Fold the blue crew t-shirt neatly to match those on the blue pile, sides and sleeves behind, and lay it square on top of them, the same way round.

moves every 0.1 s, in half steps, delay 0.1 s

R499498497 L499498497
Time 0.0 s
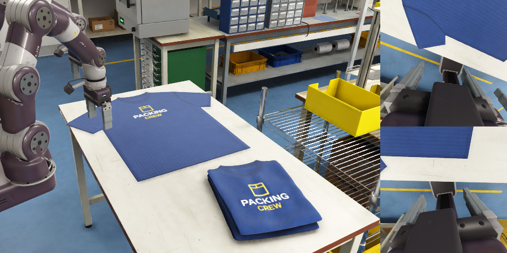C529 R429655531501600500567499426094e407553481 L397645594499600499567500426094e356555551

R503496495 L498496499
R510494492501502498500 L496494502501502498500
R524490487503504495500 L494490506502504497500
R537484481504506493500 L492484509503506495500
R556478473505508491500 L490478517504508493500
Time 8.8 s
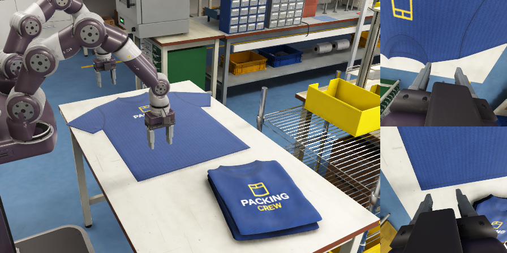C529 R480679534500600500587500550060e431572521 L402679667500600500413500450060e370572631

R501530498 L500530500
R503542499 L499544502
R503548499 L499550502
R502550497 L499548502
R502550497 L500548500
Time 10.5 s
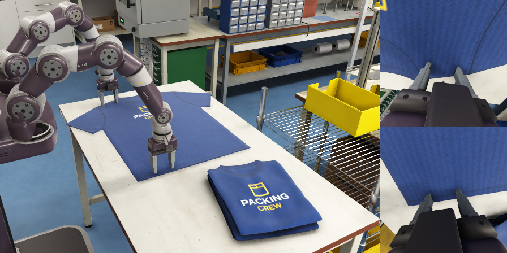C529 R482705533500600500587500549060e442589524 L403705668500600500413500450060e378589640

R498502499 L498502499
R498504499 L498504499
R498504499 L498504499
R498504499 L498504499
R499504502
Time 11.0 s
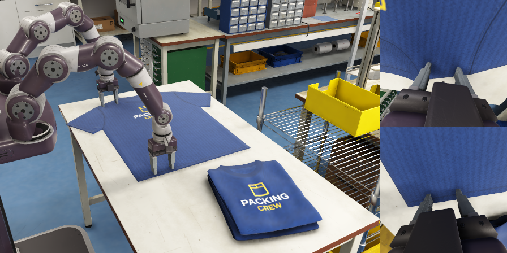C529 R481706533500600500587500549060e443590524 L403705668500600500413500450060e379589640

R499504502
R498504499
R498504499
R498504499
hold
L498504499500500500500
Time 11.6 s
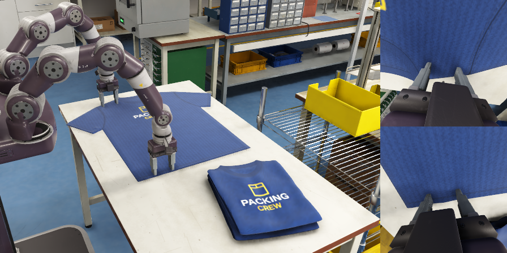C529 R481707533500600500587500549060e443591524 L403705668500600500413500450060e379589640

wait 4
R498504499500500500495 L498504499500500500495
hold
hold
L498502499
hold
L498504499
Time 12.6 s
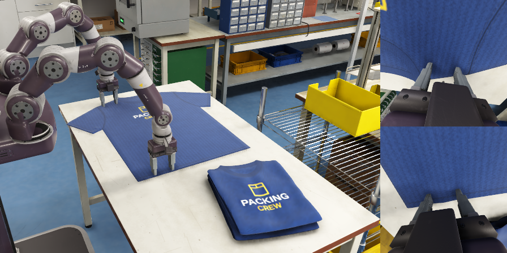C529 R482707533500600500587500549055e443591524 L403705668500600500413500450055e379590641

hold
hold
R498502499500500500495 L498504499500500500495
hold
R498504499
hold
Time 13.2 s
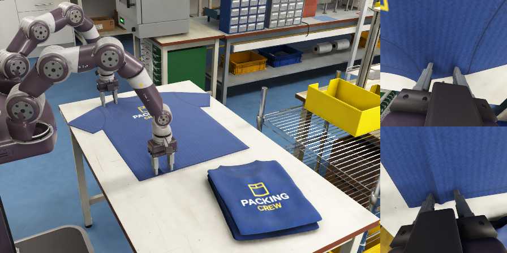C529 R482707533500600500587500549050e443591524 L403705668500600500413500450050e379590641

R498504499502500501495 L498502499500500500495
hold
R498504499500500500500 L498504499500500500497
hold
R498504499500500500495 L498504499500500500497
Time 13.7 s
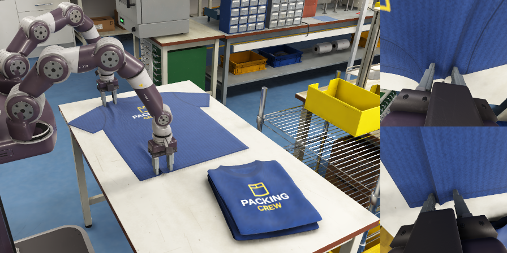C529 R482707533500600500587500549045e443591524 L403705668500600500413500450043e379590641

hold
R498504499500500500497
hold
R498504499500500500497 L498504499502500501495
hold
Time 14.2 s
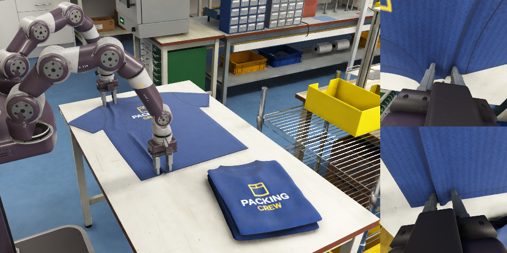C529 R482707533500600500587500549035e443591524 L403705668500600500414500450035e379590641

L498504499500500500497
hold
R498502499500500500495 L498504499500500500497
R498504499
R498504499500500500497
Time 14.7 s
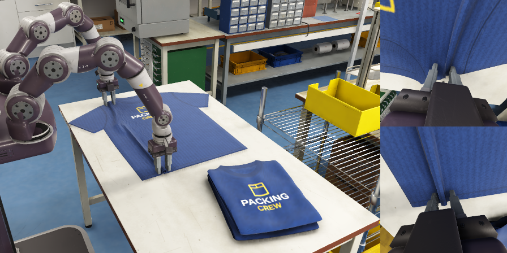C529 R482707533500600500587500549031e443591524 L403705668500600500413500450030e379590641

hold
R498504499500500500497 L498502499500500500495
hold
L498504499500500500497
hold
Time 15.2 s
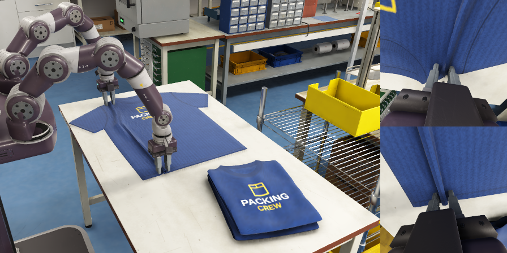C529 R482707533500600500587500549025e443591524 L403705668500600500414500450023e379590641

R498504499502500501495 L497504498500500500497
hold
hold
L498504499
R498504499500500500493 L498504499500500500494
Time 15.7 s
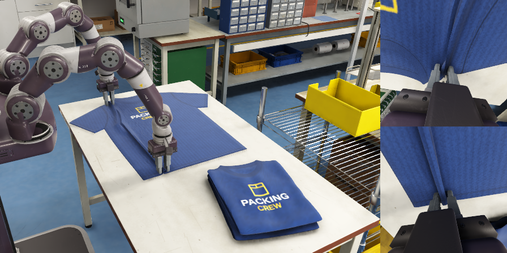C529 R482707533500600500587500549021e443591524 L403705668500600500414500450020e378590641

hold
L497504498500500500497
hold
R498502499500500500493 L498504499501500503494
R498504499500500500493 L498504499501500503494
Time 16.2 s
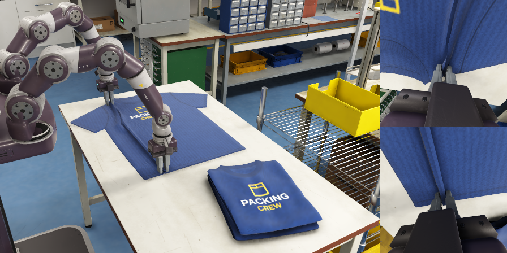C529 R482707533500600500587500549006e443591524 L403705668501600500414500450006e379590641

hold
hold
hold
L498504499500500500490
hold
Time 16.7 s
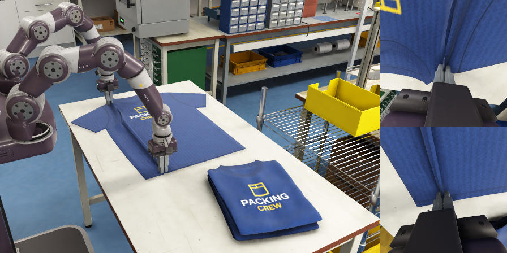C529 R482707533500600500587500549006e443591524 L403705668500600500414500450005e379590641

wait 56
R498500499500498500500 L498502499500502500500
R499498502 L498498499
R499492502501498498500 L498494499
R500484500 L500486500501500498500
R501478498502500497495 L500478500502500497500
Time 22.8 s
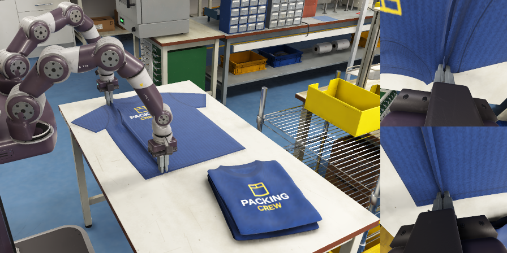C529 R482706534501600500586499551006e442590524 L403705668500600500413500450005e378588640

R501474498503500495500 L500474500502500497500
R502470501503500495500 L502468504503500495500
R503464502502500497500 L504464505503502495500
R505460503503500495500 L507460504503502495500
R509456505504500493500 L509456505503500495500
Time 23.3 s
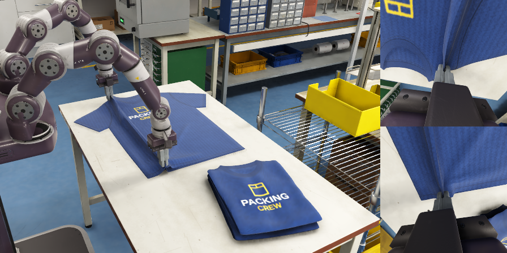C529 R483698534504600502586495550004e438583522 L404697669504600503413505451005e375582637

R510454506504500493500 L510454506502500492500
R512454507504500493500 L512454507502500492500
R514456508503500495500 L515454509504500493500
R515456509503500495500 L517456510504500493500
R518456509504500493500 L517456510504500493500
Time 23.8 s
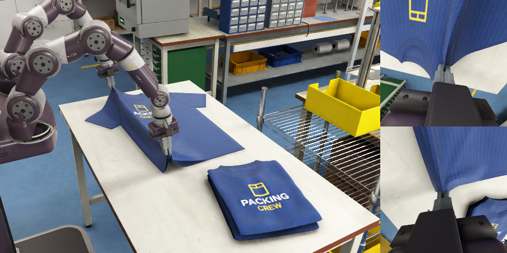C529 R487685537511599506586488550004e434576522 L409683671511599506414513451005e371575633

R520456510504500493500 L517456510504500493500
R517458510504500493500 L519456511504500493500
R519458511504500493500 L519458511504500493500
R522458511504500493500 L519458511504500493500
R520458510504500493500 L521458512504500493500
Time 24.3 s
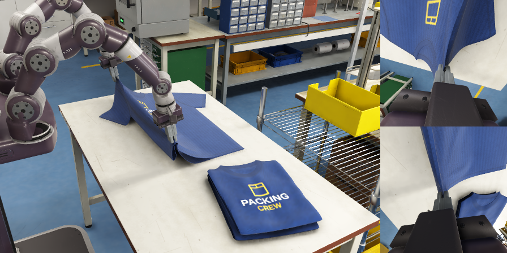C529 R492674539516598509585481549004e430572521 L414673674517598509415519451005e369570630

R519458511504500493500 L521458512504500493500
R519456511504500493500 L520458514504500493500
R520456510504500493500 L518458513504500493500
R520458510504500493500 L521456512504500493500
R522458511504500493500 L519456511504500493500
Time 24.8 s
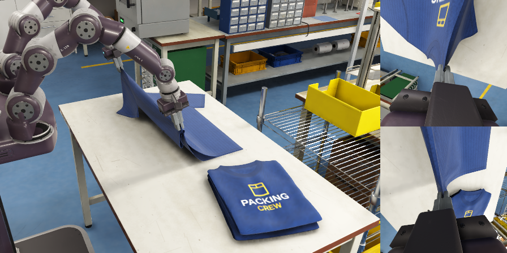C529 R498663543522597513584475549004e428568521 L420662678523597513416526452005e368567628

R521458512504500493500 L519458511504500493500
R519458511504500493500 L521458512504502493500
R520458510505500491500 L521458512504502493500
R518462509504500493500 L519460511504500493500
R515466509503500495500 L515464509504500493500
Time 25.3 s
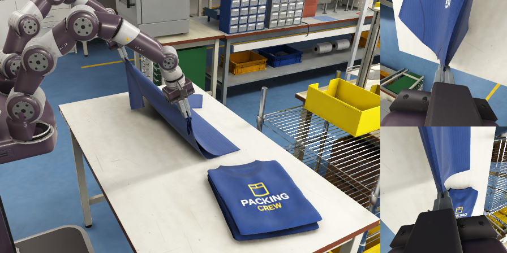C529 R504651546529594516582467547004e426566521 L426650682529594516418533453005e367565627

R514470508503500495500 L512470507503500495500
R510476506503500495500 L510476506502500497500
R509480505 L509480505502500497500
R505482503502500497500 L507482504502500497500
R504488500 L503486502
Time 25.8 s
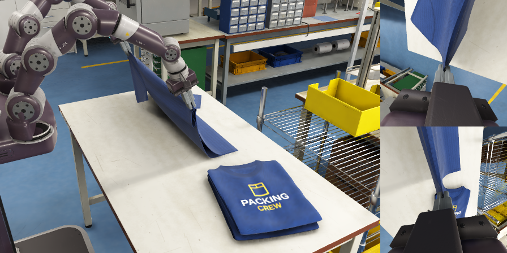C529 R508646548531593518581464547004e426566521 L429645683532593518419536454005e367565627

R503492499 L500492500501500498500
L500496500
R498496499
hold
hold
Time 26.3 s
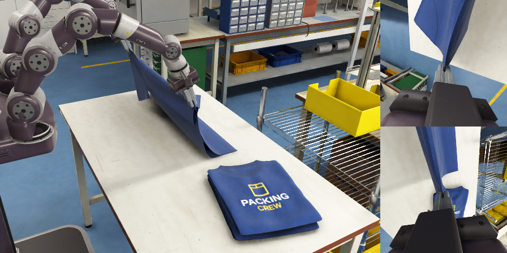C529 R508645548532593518580463546004e426566521 L430643684532593518419537454005e367565627

hold
hold
hold
hold
hold
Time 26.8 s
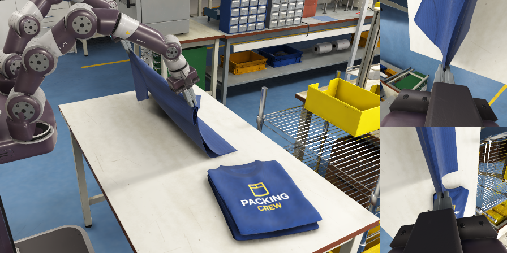C529 R508645548532593518580463546004e426566521 L430643684532593518419537454005e367565627

hold
hold
hold
R498500499 L497500498501498498500
R497502498 L497502498
R495508497 L494506499
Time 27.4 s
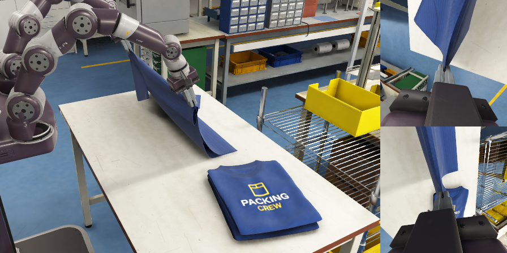C529 R508645548532593518580463547004e426566521 L430644684533593518420537453005e367565626

R493512496 L492512498502500501500
R491518495 L491518495
R489524491 L488524493
R486528489499500502500 L485528491499500502500
R481530489 L482530491
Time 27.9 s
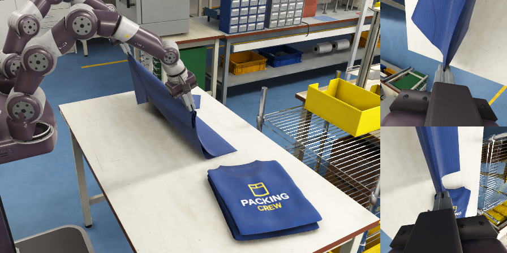C529 R506650547532593518580463547004e426566520 L428649683532593519419537454005e367565627

R479532488499500502500 L478532489499500502500
R478532487 L475532487
R476530486499500502500 L475528487499500502500
R474530485 L473528486
R476528486499500502500 L474530485501500503500
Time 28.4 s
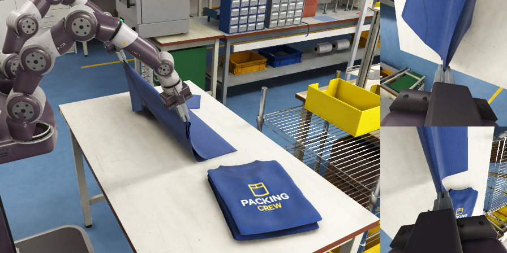C529 R500660544530594518581465547004e426567519 L421659679530594517419535453005e366566627

R474528485 L474530485
R474528485499500502500 L473528486499500502500
R474528485499500502500 L473528486
R475526483499500502500 L474526485499500502500
R474528482 L472526485
